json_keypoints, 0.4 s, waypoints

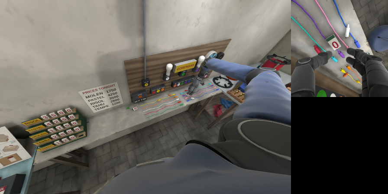R 684 -788 72, 2 25 -97, -78 60 14, 42, tips 0 -33 177, 15 31 178, -15 32 178. Base. Head -21 49. Camera 128 -39 884, 61 -23 -76, -36 -93 -1
{"arm": {"points": [681.0, -818.2, 188.2, 708.0, -806.9, 67.7, 659.0, -769.2, 76.4], "thumb": [0.0, -33.3, 176.8], "index": [15.2, 31.3, 177.6], "middle": [-15.2, 31.9, 177.6]}, "base": [0.0, 0.0, 0.000], "head": [-0.363, 0.851]}

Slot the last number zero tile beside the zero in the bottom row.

{"arm": {"points": [674.2, -809.5, 182.7, 704.3, -806.8, 62.4, 643.5, -793.1, 63.7], "index": [15.2, 30.5, 177.5], "middle": [-15.2, 31.4, 177.5]}, "base": [0.0, -0.4, 0.000], "head": [-0.359, 0.850]}
